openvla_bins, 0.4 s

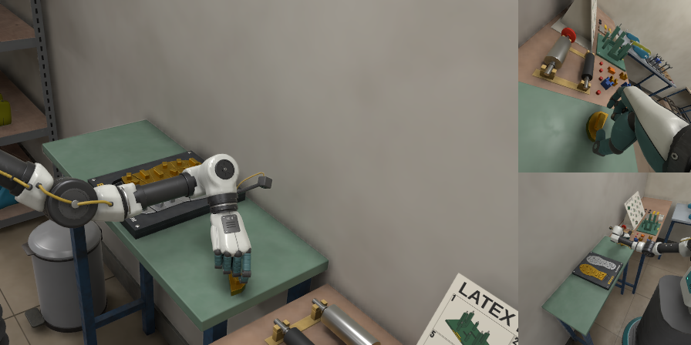R -48 219 1209, -4 89 44, 32 43 -84, 29, tips 16 16 107, 16 78 108, 6 43 74, -10 40 66, -21 39 59. Base. Camera 829, 7 -86 -50

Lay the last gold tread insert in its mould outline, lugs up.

127 137 135 128 128 128 53 128 133 127 129 122 128 128 128 128 128 128 128 128 128 128 128 128 128
